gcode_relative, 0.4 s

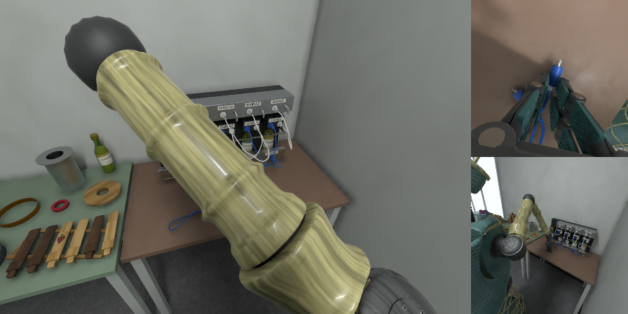R 638 -403 37, -4 -13 -99, -97 26 0, 14. Base. Head -42 37. Camera 115 -59 761, 59 -53 -60, -67 -74 0

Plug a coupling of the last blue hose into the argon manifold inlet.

G91 G1 X8.8 Y36.3 Z65.9 A1.1 B0.6 C13.3 S0.0
